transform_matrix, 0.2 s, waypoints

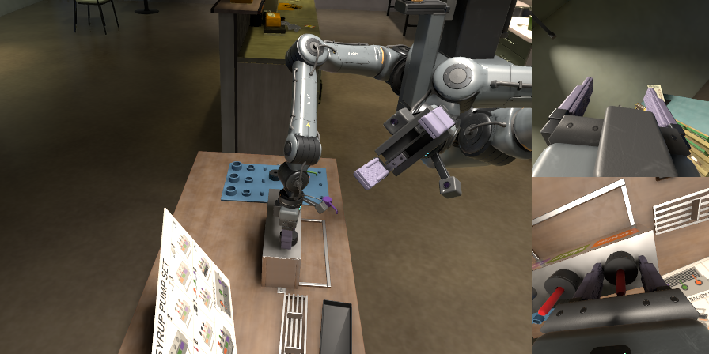R 432 54 922, 1 0 -100, 35 94 0, 62. L 434 584 1490, 64 74 22, 55 -25 -80, 94. Base. Camera 671 1030 1748, -14 -84 -53, -99 15 3
right matrix: -0.938 0.347 0.005 0.432 0.347 0.938 -0.002 0.054 -0.006 0.000 -1.000 0.922; gripper: 0.062
left matrix: 0.531 0.554 0.641 0.434 -0.631 -0.246 0.735 0.584 0.565 -0.795 0.219 1.490; gripper: 0.094
base: 0.000 0.000 0.000

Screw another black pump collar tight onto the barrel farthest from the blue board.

right matrix: -0.934 0.356 0.004 0.432 0.356 0.934 -0.001 0.054 -0.004 0.000 -1.000 0.922; gripper: 0.044
left matrix: 0.538 0.546 0.642 0.434 -0.631 -0.244 0.737 0.585 0.559 -0.801 0.213 1.491
base: 0.000 -0.001 0.000
